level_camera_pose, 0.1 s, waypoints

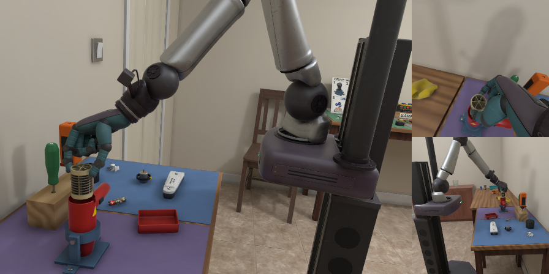R -223 264 598, -11 88 -46, -98 -1 21, 21, tips 15 22 124, 16 72 125, 6 45 62, -10 43 56, -22 42 51. Base. Camera 463, 3 29 96, 100 -9 0
R444566400489588454402499521021t500500500i500500500m500500500r500500500l500500500 B500500500

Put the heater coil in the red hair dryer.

R444573399489588454402499521007t502517496i502484496l501499501 B500499500
